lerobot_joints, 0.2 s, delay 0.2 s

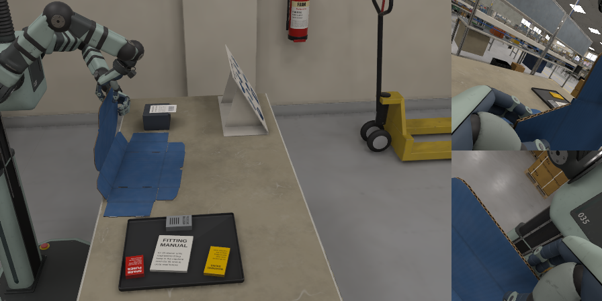R joints 137 -5 10 88 -56 -87 -114, 390 -94 277, -5 -1 -100, -100 -2 5, 20, tips 13 22 105, 17 55 105, 4 55 105, -10 54 103. L joints 64 64 75 124 -13 -5 -39, 390 37 180, -24 -95 -20, -97 24 1, 17, tips 13 -23 104, 18 -54 105, 4 -52 105, -10 -51 102. Torso joints 828. Base. Camera 704 -1685 975, 5 86 -50, 100 -7 -1
{"right_j1.pos": 137.1, "right_j2.pos": -4.6, "right_j3.pos": 9.7, "right_j4.pos": 88.1, "right_j5.pos": -56.3, "right_j6.pos": -86.7, "right_j7.pos": -114.3, "right_grip.pos": 25, "right_thumb_x.pos": 12.7, "right_thumb_y.pos": 21.8, "right_thumb_z.pos": 104.7, "right_index_x.pos": 17.4, "right_index_y.pos": 54.5, "right_index_z.pos": 105.3, "right_middle_x.pos": 3.6, "right_middle_y.pos": 54.7, "right_middle_z.pos": 105.5, "right_ring_x.pos": -10.2, "right_ring_y.pos": 53.9, "right_ring_z.pos": 102.5, "left_j1.pos": 64.2, "left_j2.pos": 63.6, "left_j3.pos": 74.9, "left_j4.pos": 123.7, "left_j5.pos": -13.1, "left_j6.pos": -5.5, "left_j7.pos": -38.6, "left_grip.pos": 21, "left_thumb_x.pos": 13.1, "left_thumb_y.pos": -23.1, "left_thumb_z.pos": 104.0, "left_index_x.pos": 17.8, "left_index_y.pos": -53.5, "left_index_z.pos": 104.8, "left_middle_x.pos": 3.8, "left_middle_y.pos": -52.1, "left_middle_z.pos": 104.7, "left_ring_x.pos": -10.5, "left_ring_y.pos": -51.4, "left_ring_z.pos": 102.1, "t1.pos": 828.1, "forward.pos": 0.0, "left.pos": 0.0, "turn_left.pos": 0.0}

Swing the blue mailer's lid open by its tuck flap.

{"right_j1.pos": 137.1, "right_j2.pos": -4.6, "right_j3.pos": 9.7, "right_j4.pos": 88.1, "right_j5.pos": -56.3, "right_j6.pos": -86.7, "right_j7.pos": -114.3, "right_grip.pos": 7, "right_thumb_x.pos": 12.7, "right_thumb_y.pos": 29.7, "right_thumb_z.pos": 104.7, "right_index_x.pos": 17.4, "right_index_y.pos": 46.6, "right_index_z.pos": 105.4, "right_middle_x.pos": 3.6, "right_middle_y.pos": 46.2, "right_middle_z.pos": 105.5, "right_ring_x.pos": -10.2, "right_ring_y.pos": 44.2, "right_ring_z.pos": 102.6, "left_j1.pos": 64.2, "left_j2.pos": 63.6, "left_j3.pos": 74.9, "left_j4.pos": 123.7, "left_j5.pos": -13.1, "left_j6.pos": -5.5, "left_j7.pos": -38.6, "left_grip.pos": 44, "left_thumb_x.pos": 12.6, "left_thumb_y.pos": -14.7, "left_thumb_z.pos": 104.4, "left_index_x.pos": 17.8, "left_index_y.pos": -63.2, "left_index_z.pos": 105.5, "left_middle_x.pos": 3.8, "left_middle_y.pos": -62.8, "left_middle_z.pos": 105.3, "left_ring_x.pos": -10.5, "left_ring_y.pos": -63.2, "left_ring_z.pos": 102.0, "t1.pos": 828.1, "forward.pos": -0.1, "left.pos": -0.1, "turn_left.pos": 0.0}
